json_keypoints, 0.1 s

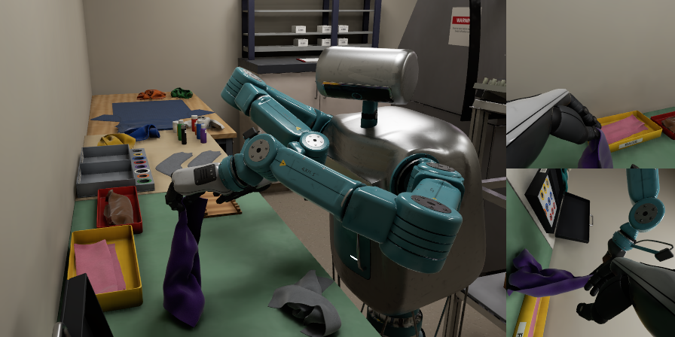R 484 68 213, 79 -30 -53, 54 75 38, 26, tips 15 26 124, 21 67 126, 4 67 125. L 582 110 231, 18 -66 -73, -98 -8 -17, 0, tips 14 -39 125, 22 -48 125, 5 -47 126. Base. Camera 701 1020 589, -27 -91 -31, -96 28 0
{"right": {"points": [388.9, 105.0, 276.6, 471.5, 51.2, 204.4, 496.4, 85.6, 221.9], "thumb": [15.5, 26.3, 124.0], "index": [21.0, 67.4, 125.6], "middle": [3.9, 67.2, 125.3]}, "left": {"points": [560.3, 189.3, 318.3, 572.4, 109.7, 228.8, 592.0, 111.2, 232.3], "thumb": [13.7, -39.1, 125.2], "index": [22.0, -47.6, 124.8], "middle": [4.5, -47.5, 126.0]}, "base": [0.0, 0.0, 0.000]}

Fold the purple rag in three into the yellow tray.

{"right": {"points": [383.9, 122.0, 265.1, 472.5, 61.9, 206.2, 495.1, 99.3, 219.9], "thumb": [15.6, 26.0, 124.1], "index": [21.0, 66.6, 125.4]}, "left": {"points": [560.5, 189.3, 318.2, 572.6, 109.6, 228.7, 592.2, 111.2, 232.2], "thumb": [17.3, -62.2, 116.3], "index": [19.1, -35.0, 118.9], "middle": [4.9, -40.2, 121.9]}, "base": [0.0, 0.2, 0.000]}
